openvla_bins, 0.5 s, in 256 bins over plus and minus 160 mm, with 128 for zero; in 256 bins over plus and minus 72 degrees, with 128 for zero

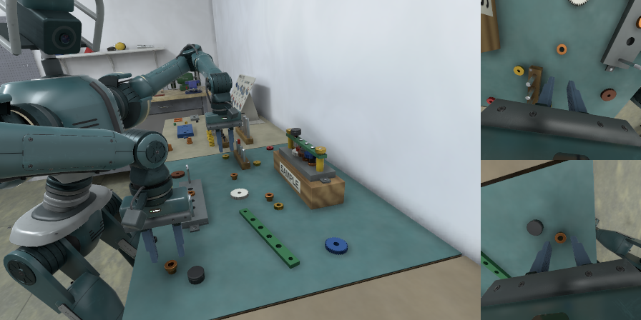R -138 174 500, 8 92 38, -97 16 -17, 38. L -47 -42 882, 7 91 40, -97 15 -17, 25. Base. Camera 384, -8 -92 -37

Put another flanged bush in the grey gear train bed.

128 128 128 128 128 128 89 163 102 178 125 129 127 59 128 128 128
